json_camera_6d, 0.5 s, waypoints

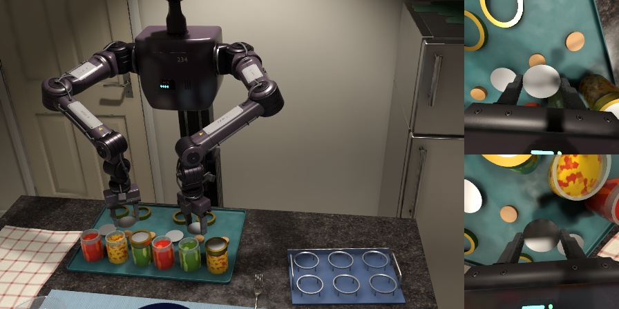R -355 219 1705, 4 87 49, -93 21 -29, 61. L -117 235 1660, 4 87 49, 73 31 -61, 61. Base. Camera 1101, -4 -87 -49
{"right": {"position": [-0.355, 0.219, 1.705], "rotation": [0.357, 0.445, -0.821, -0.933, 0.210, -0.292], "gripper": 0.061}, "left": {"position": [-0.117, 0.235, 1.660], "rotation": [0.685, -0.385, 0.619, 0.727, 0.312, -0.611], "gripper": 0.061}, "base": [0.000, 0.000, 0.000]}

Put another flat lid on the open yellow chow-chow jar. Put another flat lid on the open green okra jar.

{"right": {"position": [-0.372, 0.216, 1.600], "rotation": [0.357, 0.451, -0.818, -0.933, 0.211, -0.291], "gripper": 0.055}, "left": {"position": [-0.134, 0.231, 1.555], "rotation": [-0.262, -0.467, 0.845, 0.964, -0.168, 0.206], "gripper": 0.056}, "base": [0.000, 0.000, 0.000]}
